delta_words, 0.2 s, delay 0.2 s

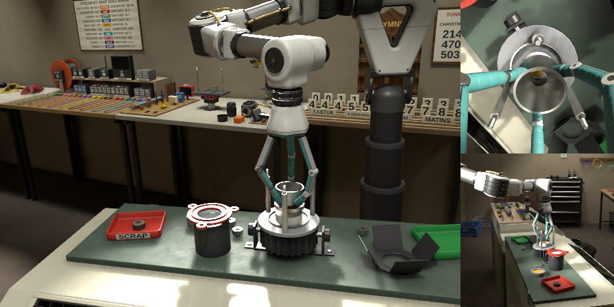R 103 384 829, 0 100 0, 96 0 27, 31, tips 0 -20 198, 20 12 199, -19 11 199. Base. Camera 1364, -2 32 95, 100 5 0

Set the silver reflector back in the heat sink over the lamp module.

R left 2 down 10 tipaway 0 close 15t500511497i482492494m518494495 B500500500
